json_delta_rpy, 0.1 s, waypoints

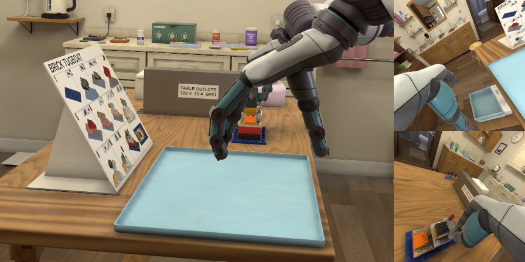R 755 -421 123, 3 0 -100, 81 -59 2, 2, tips 21 42 153, 24 73 155, 9 55 79. L 581 542 215, 0 0 -100, -94 -33 0, 119, tips 22 14 152, 30 -130 154, 6 -130 154. Base. Camera 458 1436 438, 24 -94 -23, -97 -26 4

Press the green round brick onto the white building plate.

{"right": {"position": {"x": -1.7, "y": 1.0, "z": -2.0}, "rotation": {"roll": -1.1, "pitch": -0.3, "yaw": 0.0}, "grip": 0.00, "thumb": {"thumb_x": 0.7, "thumb_y": 5.9, "thumb_z": -1.4}, "index": {"index_x": 0.8, "index_y": -5.7, "index_z": -1.4}, "middle": {"middle_x": -0.1, "middle_y": 0.0, "middle_z": -0.1}}, "left": {"position": {"x": 0.9, "y": 0.0, "z": 0.8}, "rotation": {"roll": 0.1, "pitch": 0.1, "yaw": -0.5}}, "base": {"forward": 0.2, "left": -0.2, "turn_left": 0.0}}
